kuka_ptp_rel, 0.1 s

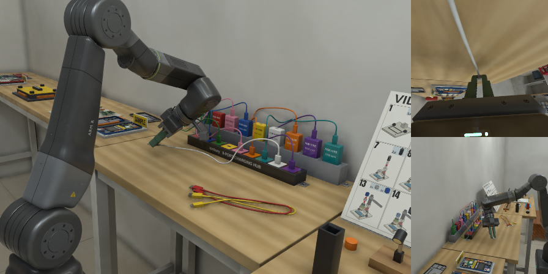R joints -13 29 76 43 89 68, 475 201 40, -33 62 -71, -88 -48 -1, 11. Torso joints 226. Base. Camera -130 -672 385, 65 70 -29, 74 -67 4

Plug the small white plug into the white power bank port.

PTP_REL {A1 0.46, A2 -1.43, A3 -0.22, A4 -1.43, A5 -1.58, A6 -1.89}
GRIP(0.0)
